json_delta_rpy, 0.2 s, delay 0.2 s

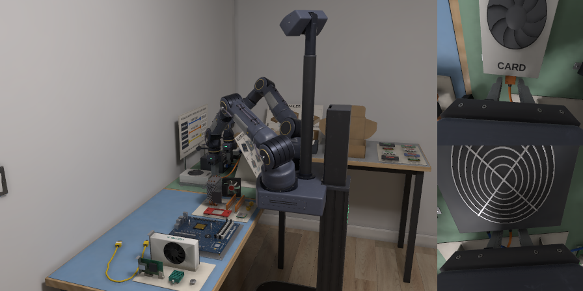R 466 -410 51, -7 0 -100, 1 -100 0, 32. L 466 -155 53, -3 4 -100, 0 -100 -4, 34. Base. Camera -238 1657 748, 34 -90 -26, -94 -35 -2

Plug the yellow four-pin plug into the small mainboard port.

{"right": {"position": {"x": 4.7, "y": 5.4, "z": 33.0}, "rotation": {"roll": 0.2, "pitch": 5.4, "yaw": -0.3}}, "left": {"position": {"x": 7.3, "y": 4.5, "z": 38.2}, "rotation": {"roll": -0.3, "pitch": 4.2, "yaw": -0.3}}}
